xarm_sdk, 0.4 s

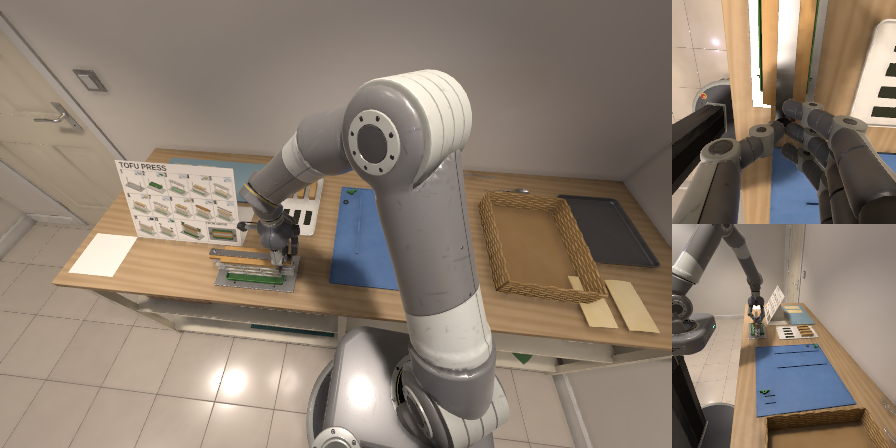R 371 397 158, 0 0 -100, 100 8 0, 1, tips 0 -12 175, 30 7 177, 0 12 178, -30 8 177. Base. Head 10 55. Camera 11 170 873, 57 10 -82, 17 -99 0
arm.set_servo_cartesian([371.2, 397.2, 157.9, 179.9, 0.0, 94.4])
arm.set_gripper_position(4)
arm.move_thumb(0.0, -11.6, 175.2)
arm.move_index(30.3, 6.8, 177.1)
arm.move_middle(0.0, 12.4, 178.4)
arm.move_ring(-30.3, 8.0, 177.2)
base.move(0.0, 0.0, 0.0)
head.move(9.9, 54.9)

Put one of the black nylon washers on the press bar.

arm.set_servo_cartesian([371.5, 396.9, 158.4, 179.8, -0.1, 94.4])
arm.set_gripper_position(17)
arm.move_thumb(0.0, -15.6, 175.7)
arm.move_index(30.3, 13.8, 178.1)
arm.move_middle(0.0, 14.4, 177.9)
arm.move_ring(-30.3, 14.0, 178.1)
